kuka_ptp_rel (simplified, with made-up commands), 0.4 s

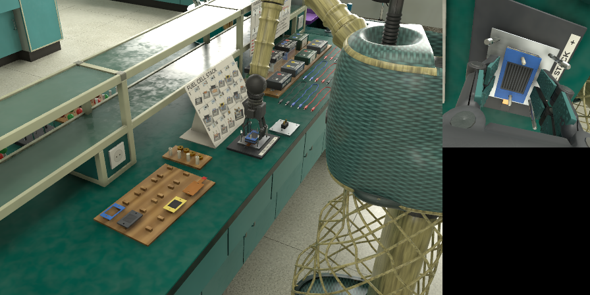R joints 132 36 1 131 78 24 2, 492 -353 889, 0 0 -100, -96 29 0, 60. Torso joints 759. Base. Camera 233 1411 1934, 19 -82 -53, -97 -22 0

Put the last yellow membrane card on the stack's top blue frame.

PTP_REL {A1 2.08, A2 -0.71, A3 -0.71, A4 0.87, A5 2.44, A6 -0.24, A7 -1.75}
